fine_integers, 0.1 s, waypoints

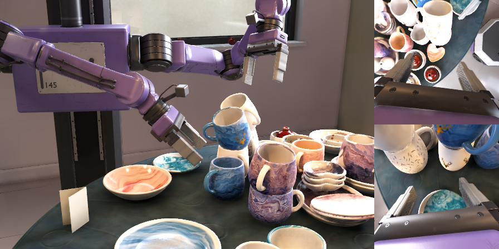R 407 339 46, 14 70 -70, 98 -20 -1, 94. L 289 521 197, 39 -20 -90, -80 -56 -22, 94. Camera 1350 237 414, -95 8 -30, 8 100 0
40702,33881,4647,-19514,-15794,-8140,9400,28887,52066,19673,-26767,14584,-6989,9400

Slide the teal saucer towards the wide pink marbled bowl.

40931,33381,2273,-19520,-15786,-8153,9400,28897,52054,19708,-26766,14587,-6985,9400
